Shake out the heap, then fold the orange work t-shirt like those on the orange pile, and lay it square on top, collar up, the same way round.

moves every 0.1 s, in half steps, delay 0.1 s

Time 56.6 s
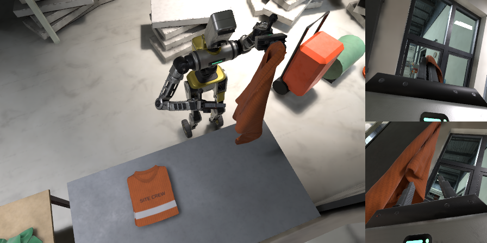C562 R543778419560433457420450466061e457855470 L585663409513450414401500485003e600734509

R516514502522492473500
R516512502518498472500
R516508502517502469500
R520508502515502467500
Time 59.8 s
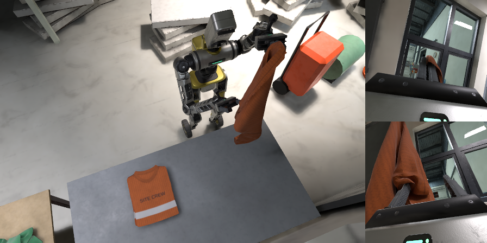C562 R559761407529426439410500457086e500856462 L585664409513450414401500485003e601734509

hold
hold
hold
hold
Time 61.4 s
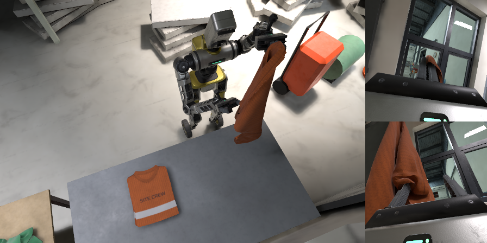C562 R559762405529426440410500457086e501856462 L585663409513450414401500485003e601734509

R510508480
R510506480
R507504483
R505504489
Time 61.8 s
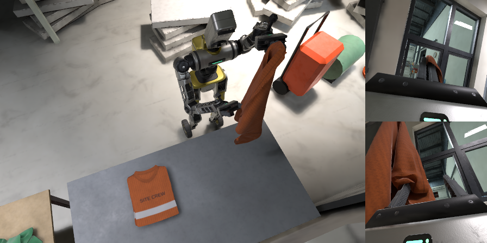C562 R561763400529426440410500457086e504855462 L585664409513450414401500485003e601734509

R504504495500498500500
hold
R500500500
hold
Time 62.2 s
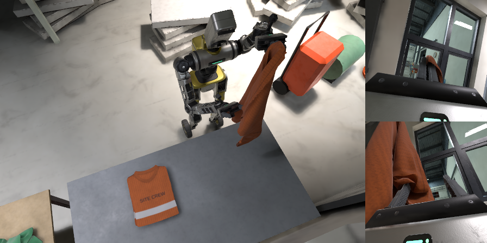C562 R562763400529426440410500456086e504855462 L585664409513450414401500485003e601734509

hold
hold
hold
hold
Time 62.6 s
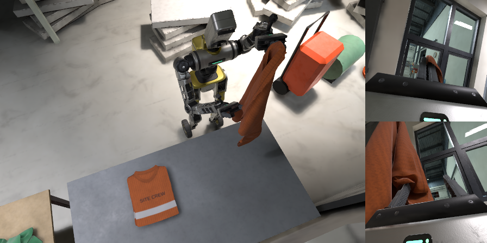C562 R562763400529426440410500456086e504855462 L585664409513450414401500485003e601734509

hold
hold
hold
hold
hold
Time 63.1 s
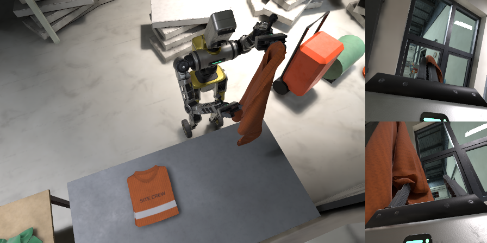C562 R562763400529426440410500456086e504855462 L585664409513450414401500485003e601734509

hold
hold
hold
hold
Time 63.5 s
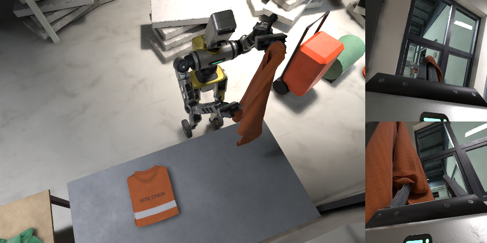C562 R562763400529426440410500456086e504855462 L585664409513450414401500485003e601734509

hold
hold
hold
hold
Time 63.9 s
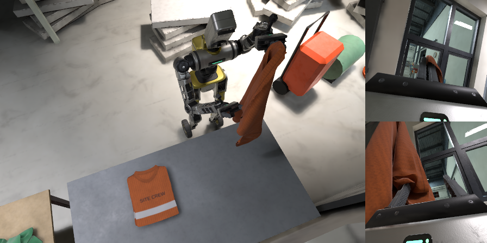C562 R562763400529426440410500456086e504855462 L585664409513450414401500485003e601734509

hold
hold
hold
R496494499496500499500
R491488495493498496500
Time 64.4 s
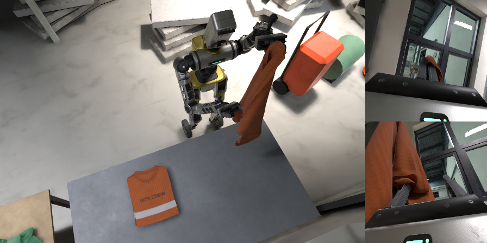C562 R561763400529425441410500456086e504855462 L585663409513450414401500485003e601734509

R486482492490494493500
R484476491488492492500
R482474491487492494500
R480474490486494492500
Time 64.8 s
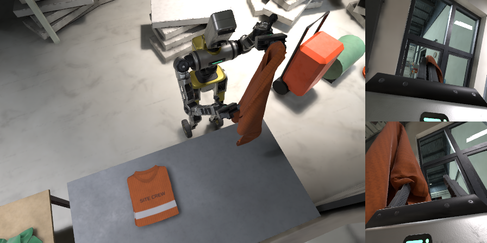C562 R559759398528420448412500452086e503854460 L585664409513450414401500485003e601734509

R482474491486492492500
R482474491486492492500
R485480494490494493500
R489486495493496496500
